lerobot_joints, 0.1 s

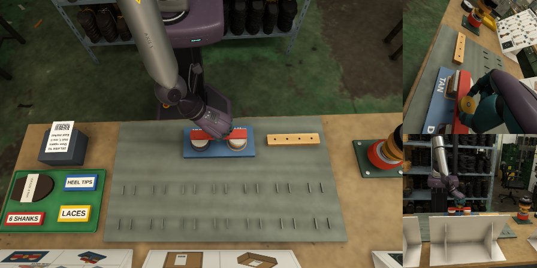R joints 7 37 15 118 -111 -27 49, 440 153 963, 0 0 -100, 32 95 0, 17, tips 15 25 124, 15 68 125, 7 45 63, -10 42 56, -22 41 52. Torso joints 788. Base. Camera 735 142 1634, -39 -6 -92, 0 100 -7
{"j1.pos": 6.9, "j2.pos": 37.2, "j3.pos": 15.3, "j4.pos": 118.1, "j5.pos": -110.8, "j6.pos": -26.7, "j7.pos": 49.2, "grip.pos": 17, "thumb_x.pos": 14.9, "thumb_y.pos": 24.6, "thumb_z.pos": 124.3, "index_x.pos": 15.2, "index_y.pos": 67.9, "index_z.pos": 125.3, "middle_x.pos": 6.8, "middle_y.pos": 44.7, "middle_z.pos": 62.5, "ring_x.pos": -10.1, "ring_y.pos": 41.8, "ring_z.pos": 56.3, "little_x.pos": -21.7, "little_y.pos": 41.4, "little_z.pos": 51.5, "t1.pos": 787.9, "forward.pos": 0.0, "left.pos": 0.0, "turn_left.pos": 0.0}

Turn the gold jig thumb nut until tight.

{"j1.pos": 9.9, "j2.pos": 36.4, "j3.pos": 20.0, "j4.pos": 121.7, "j5.pos": -95.0, "j6.pos": -18.6, "j7.pos": 42.7, "grip.pos": 1, "thumb_x.pos": 17.6, "thumb_y.pos": 55.6, "thumb_z.pos": 113.2, "index_x.pos": 20.5, "index_y.pos": 35.5, "index_z.pos": 112.2, "middle_x.pos": 6.8, "middle_y.pos": 44.7, "middle_z.pos": 62.4, "ring_x.pos": -10.0, "ring_y.pos": 43.3, "ring_z.pos": 55.6, "little_x.pos": -21.2, "little_y.pos": 41.2, "little_z.pos": 51.6, "t1.pos": 787.9, "forward.pos": 0.1, "left.pos": 0.1, "turn_left.pos": 0.0}
